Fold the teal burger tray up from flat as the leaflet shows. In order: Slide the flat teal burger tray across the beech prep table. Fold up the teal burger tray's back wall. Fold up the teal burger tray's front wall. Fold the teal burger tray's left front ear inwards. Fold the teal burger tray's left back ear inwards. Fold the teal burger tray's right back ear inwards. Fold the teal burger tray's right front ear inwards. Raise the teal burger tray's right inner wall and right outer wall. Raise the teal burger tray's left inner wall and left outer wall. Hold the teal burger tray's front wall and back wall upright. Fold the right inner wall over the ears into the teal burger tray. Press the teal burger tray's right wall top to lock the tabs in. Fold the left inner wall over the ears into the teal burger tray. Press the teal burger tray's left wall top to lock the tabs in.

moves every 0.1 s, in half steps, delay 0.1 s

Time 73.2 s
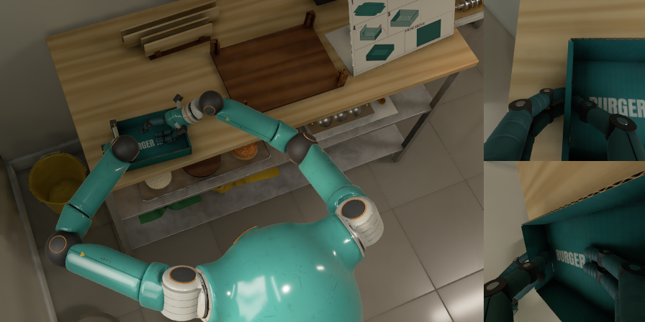C565 R450902453424563487562578512050t500466645i512533647m488533647e564885437 L425908441475588541593511534002t500516644i512497645m488497645e408864351

Lt500499500m500504498
L502508501i500505498
Ri500502501m500506501
Lt500496499i500507498m500506498
Li500506498
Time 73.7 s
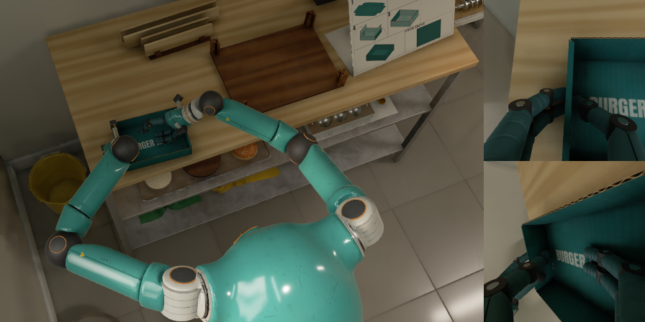C565 R451902453424563487562578512050t500466645i512533647m488533647e564885437 L425909441475588541593511534003t500517644i512497645m488497645e408864351

Lt500497499m500505498
Li500505498m500504498
Ri500502500 Lt500499499i500502499m500502499
Rm500506500 L502504501t500501500i500499500m500499500
L502502501t500502500i500498500m500498500
L499498502t500503500i500497500m500497500
L499492502t500504500i500496500m500496500
L499480502t500512501i500481500m500481500
Ri500503499 L500466500t500520501i500475500m500475501
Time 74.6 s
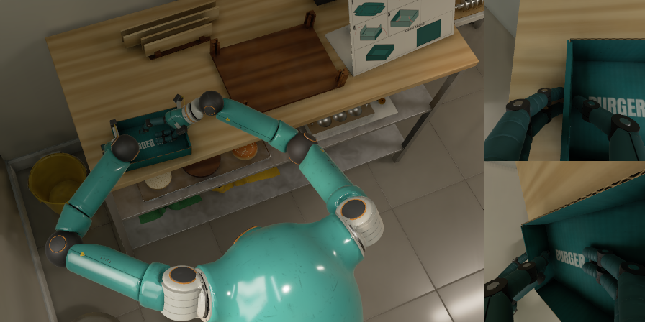C565 R451902453424563487562578512049t500466645i512533647m488532647e564885437 L425908441475588541594510534009t500520644i512493646m488494646e408863351

Rm500507500 L500454500500500497500t500515501i500477501m500477501
L502450501499500479500t500507500
L502452504499500457500t500499500m500493500
L503458505499500448500
L508466506498500446500
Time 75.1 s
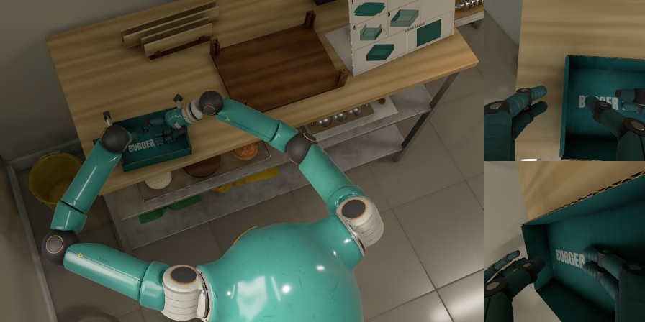C565 R451902453424563487562578512050t500466645i512533646m488533647e564885437 L426896441490591541594495534051t500536645i512468647m488469647e407859350

Ri500503501 L506474508499500445500
R502506501 L506484508499500445500
R500468500e496492502 L506492508499500445500
R502422501498502499500i500503501m500506501 L506496508499502448500
R514392496501516493500i500499500m500499500 L506498508499502448500
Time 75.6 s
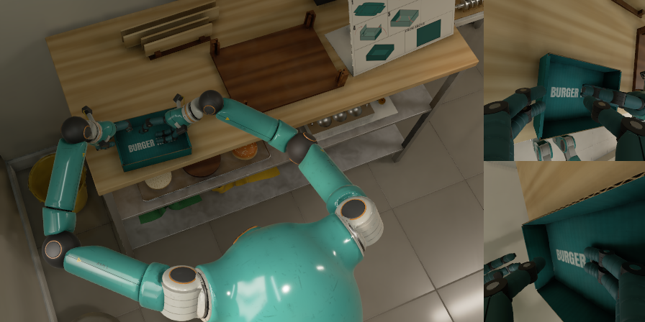C565 R451900453424563486562577511053t500466645i512535647m488537647e563884437 L429889443536584540579450535050t500534645i512467647m488467647e407862350

R532396490501530483500m500496500 L508504506499500448500
R552412484500534482500m500495499 L506522505500500466500
R569426482501532483500i500498500m500496500 L502536504
R579440482499520489500 L502528501
R586448480 Li500499500
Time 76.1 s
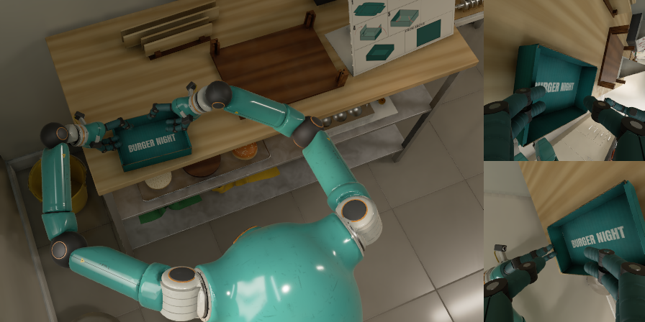C565 R462875450432573504573569496051t500466645i512534647m488534646e567870444 L431892445563567540557425535050t500534645i512468647m488468646e410870352

R593460481e560500516 L501494498497500500500
R601466482e568506512 L501470498i500496500m500496501
R609474478 L497434497500498500500i500498500
R611482475 L489410494m500499500
R574494483 L484420479497492503500
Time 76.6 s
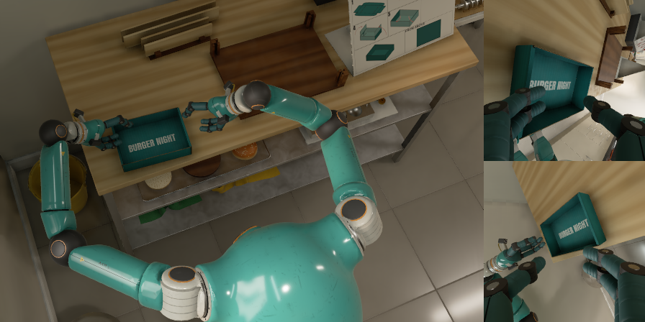C565 R488863445433574507574567493050t500466645i512533647m488533647e584869448 L431885445563567540556426536051t500534645i512467647m488467647e409866352

R525500495 L478438464495484506500m500501500
R501502498 L468450438495480506500
L462458414495482506500
L457470395495482506500
R500500500 L456482383495482506500
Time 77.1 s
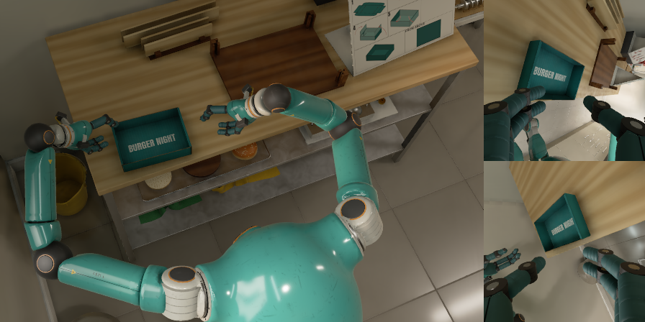C565 R498863443433574506574567493050t500466645i512533647m488533647e592870448 L423868432554571545555430546051t500534645i512467647m488467647e403856338

L467490414496488505500
L488496464
hold
hold
hold
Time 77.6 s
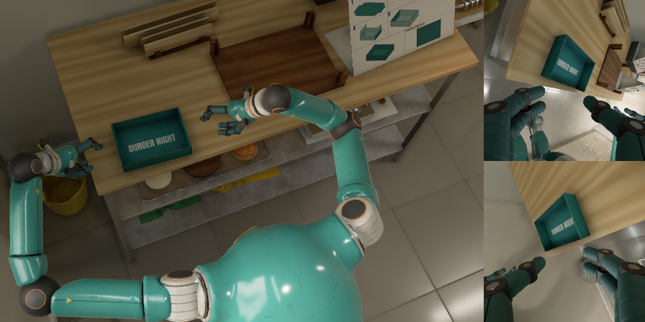C565 R498863443433574506574567493050t500466645i512533647m488533647e592869448 L417865414547574548553433552051t500534645i512467647m488467647e402848318

hold
hold
hold
hold
hold
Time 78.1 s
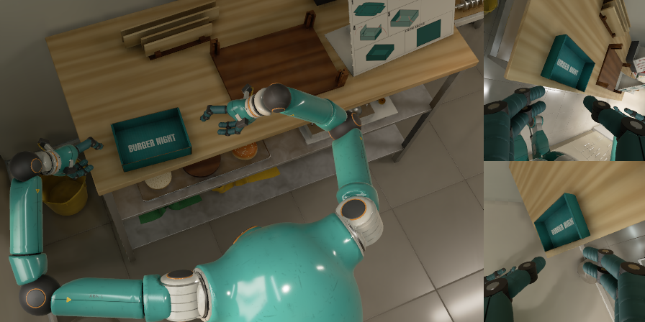C565 R498863443433574506574567493050t500466645i512533647m488533647e592869448 L417865415547574548553433552051t500534645i512467647m488467647e402848318

hold
hold
hold
hold
hold
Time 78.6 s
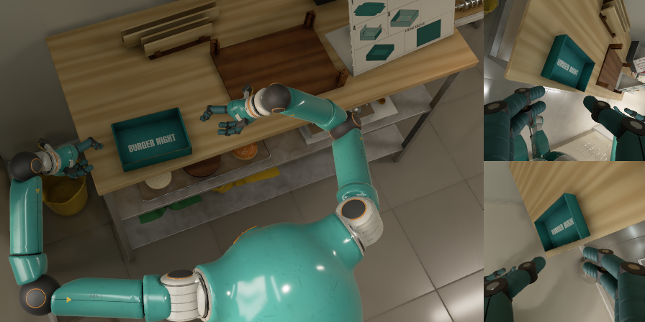C565 R498863443433574506574567493050t500466645i512533647m488533647e592869448 L417865415547574548553433552051t500534645i512467647m488467647e402848318

done
